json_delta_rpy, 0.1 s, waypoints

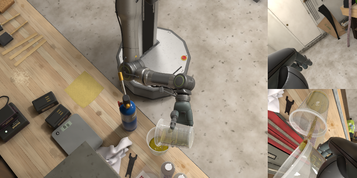R 693 -593 252, 49 -79 36, 37 -18 -91, 95, tips 18 -14 146, 25 99 149, 4 98 150, -15 99 145, -33 101 130. L 446 407 526, 0 0 -100, -100 0 0, 114, tips 18 13 147, 25 -124 148, 5 -124 149, -15 -125 145, -33 -123 122. Camera 873 -933 1549, -32 26 -91, 69 73 -3

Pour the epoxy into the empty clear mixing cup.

{"right": {"position": {"x": 0.4, "y": -0.5, "z": -0.3}, "rotation": {"roll": -0.1, "pitch": 0.4, "yaw": 0.0}, "grip": 0.70, "thumb": {"thumb_x": -0.3, "thumb_y": 17.7, "thumb_z": 4.1}, "index": {"index_x": -0.3, "index_y": -14.5, "index_z": -1.1}, "middle": {"middle_x": 0.3, "middle_y": -11.4, "middle_z": -2.0}, "ring": {"ring_x": 0.2, "ring_y": -1.6, "ring_z": -0.3}, "little": {"little_x": 0.0, "little_y": 0.3, "little_z": 0.0}}, "left": {"position": {"x": 0.0, "y": 0.7, "z": -0.3}, "rotation": {"roll": 0.0, "pitch": -0.1, "yaw": 0.0}}}
